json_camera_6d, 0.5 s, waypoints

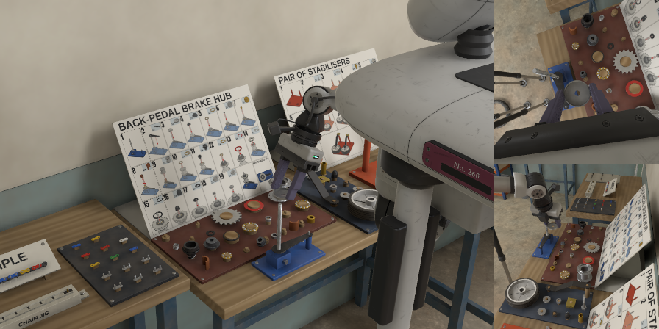R 85 59 1598, -35 91 21, -55 -39 74, 48. Camera 948, 1 -88 -47
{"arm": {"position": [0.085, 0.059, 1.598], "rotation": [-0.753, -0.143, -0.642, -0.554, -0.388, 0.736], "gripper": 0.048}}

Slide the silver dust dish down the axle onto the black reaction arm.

{"arm": {"position": [0.077, 0.053, 1.535], "rotation": [-0.750, -0.154, -0.644, -0.554, -0.386, 0.738], "gripper": 0.042}}
